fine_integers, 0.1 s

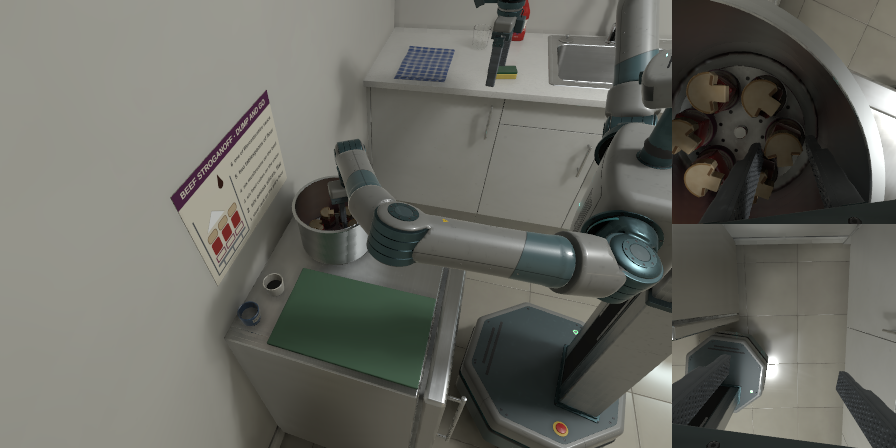R 450 -355 343, 0 0 -100, 0 -100 0, 128. L 686 161 69, 0 0 -100, -77 -64 0, 52. Base. Camera 283 869 939, 38 -57 -73, -88 -47 -9
45003,-35528,34261,-31400,34,13,12800,68605,16073,6874,-28474,13254,64,5170,0,0,0

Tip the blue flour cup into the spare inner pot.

44999,-35532,34260,-31413,34,5,12800,68662,16144,7434,-28475,13258,62,5770,8,-14,-4
